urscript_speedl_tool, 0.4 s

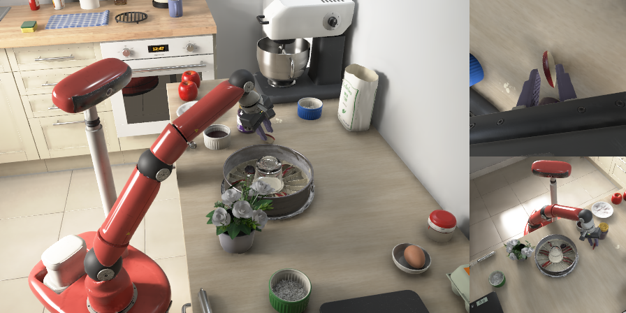R 96 770 1227, 36 91 20, -57 39 -72, 25. Camera 1706, -1 58 82, 100 1 0

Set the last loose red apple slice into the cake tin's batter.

speedl(in_tool([0.000, 0.001, 0.018, -0.01, -0.01, 0.00]), a=5)
rq_move(197)
